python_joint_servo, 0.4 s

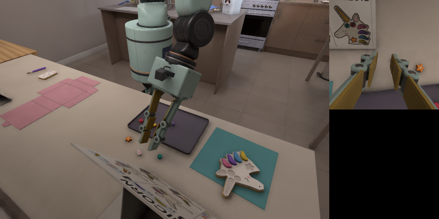R joints 47 48 119 77 -27 -23, 448 -658 74, -12 -52 -85, -97 23 -1, 31. Torso joints 224. Camera 677 -951 486, -40 67 -62, 86 51 0
arm.servo_j([0.813, 0.844, 2.072, 1.347, -0.467, -0.410])
arm.gripper.move(0.031)
torso.move(0.224)

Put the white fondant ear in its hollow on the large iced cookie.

arm.servo_j([0.823, 0.883, 1.979, 1.726, -0.549, -0.540])
